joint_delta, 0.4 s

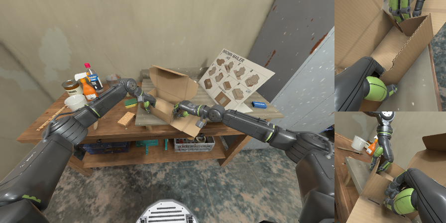R joints 61 48 -76 98 81 -16 -7, 552 -77 120, 29 45 -85, 58 62 53, 3, tips 15 38 124, 21 56 125, 4 56 125, -13 57 122, -27 59 109. L joints 72 21 -66 60 80 -68 -26, 610 83 97, -5 9 -99, -51 85 10, 0, tips 17 -41 124, 17 -53 124, 4 -49 123, -12 -46 119, -28 -51 109. Torso joints 379. Base. Head -2 44. Camera 101 -5 582, 72 -3 -69, -4 -100 0

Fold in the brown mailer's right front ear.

R459391621332835318131501t500499500i500500500m500501500r500501500l500500500 L489498492490494504495500t502467483i503517493m500504498r500499500l500500500 T499 B500500500
